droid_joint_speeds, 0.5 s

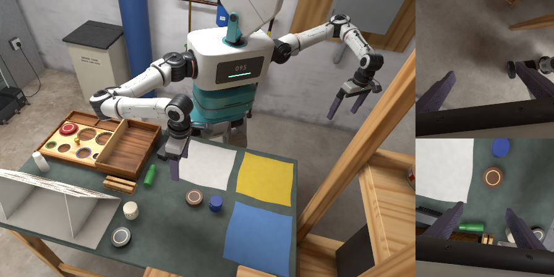R joints 82 65 -62 111 -85 112 -9, 403 -332 172, -1 0 -100, 81 -58 0, 90. L joints 11 106 -7 114 106 -88 21, 341 452 152, 0 0 -100, 0 -100 0, 128. Torso joints 346. Base. Camera 930 -493 898, -62 30 -73, 37 93 7

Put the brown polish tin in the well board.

[0.05, -0.27, -0.40, -0.22, -0.17, -0.32, 0.02, 0.30, 0.00, 0.01, 0.02, -0.01, 0.01, -0.01, 0.00, 0.00, -0.007, 0.000, 0.000, 0.000]
